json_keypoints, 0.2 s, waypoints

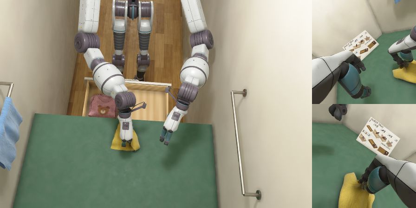R 856 -51 870, 7 0 -100, 99 -8 7, 0, tips 17 45 154, 30 60 154, 6 66 156. L 872 144 999, 20 -9 -98, -89 41 -22, 60, tips 21 -17 153, 30 -98 155, 5 -98 155. Base. Camera 1405 -96 2385, -45 13 -88, 6 99 11
{"right": {"points": [846.8, -51.3, 989.7, 845.9, -50.6, 869.3, 865.7, -52.1, 870.8], "thumb": [17.4, 45.3, 153.6], "index": [30.0, 59.7, 153.9], "middle": [5.7, 65.9, 155.8]}, "left": {"points": [848.7, 155.2, 1116.5, 836.6, 160.8, 990.7, 907.7, 128.0, 1007.9], "thumb": [21.3, -17.4, 152.9], "index": [29.9, -97.7, 154.7], "middle": [5.3, -98.2, 154.6]}, "base": [0.0, 0.0, 0.000]}

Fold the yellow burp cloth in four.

{"right": {"points": [841.4, -55.2, 1008.3, 845.6, -54.6, 887.9, 865.4, -56.1, 890.3], "thumb": [24.2, 75.2, 142.1], "index": [28.1, 44.3, 147.0], "middle": [6.6, 54.5, 149.9]}, "left": {"points": [848.7, 155.1, 1116.4, 836.6, 160.8, 990.6, 907.7, 128.0, 1007.9], "thumb": [21.4, -17.2, 153.0]}, "base": [0.1, 0.0, 0.000]}
